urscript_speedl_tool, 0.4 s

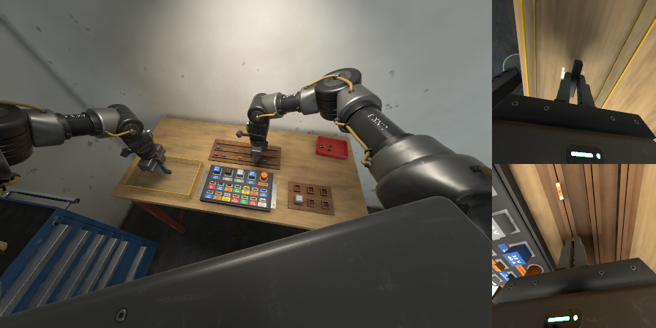R 50 647 472, 0 100 0, 16 0 99, 4. L -371 620 385, 0 100 0, 16 0 99, 13. Base. Head -14 56. Camera 655, 0 83 56, 100 0 0

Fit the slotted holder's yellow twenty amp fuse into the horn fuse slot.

speedl(in_tool([0.014, -0.034, -0.117, 0.00, 0.00, 0.00]), a=5) # right
rq_move(255) # right
speedl(in_tool([0.000, 0.000, 0.000, 0.00, 0.00, 0.00]), a=5) # left
rq_move(255) # left
set_base([0.000, 0.000, 0.000])
set_head([0.00, 0.00])
